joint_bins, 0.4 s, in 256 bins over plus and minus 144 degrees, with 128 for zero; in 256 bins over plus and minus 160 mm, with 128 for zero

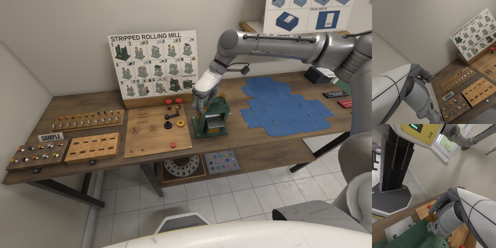R joints 77 62 -72 110 125 -68 -65, 538 -152 175, 0 -1 -100, -50 86 -1, 16, tips 16 34 134, 26 67 136, 6 65 134, -11 43 67. L joints -2 89 48 122 95 -98 32, 435 516 446, 0 0 -100, -100 0 0, 104, tips 9 10 133, 25 -112 135, 6 -113 135, -11 -113 131. Torso joints 717. Base. Head -9 51. Camera 130 -11 601, 61 -10 -78, -16 -99 0

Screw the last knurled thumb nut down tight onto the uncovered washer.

129 136 119 143 97 149 181 3 128 128 128 128 128 128 128 128 128 128 129 125 128 128 128 128 128 128 128 255 128 128 128 128 128 128 128 128 128 128 128 128 128 128 128 128 128 128
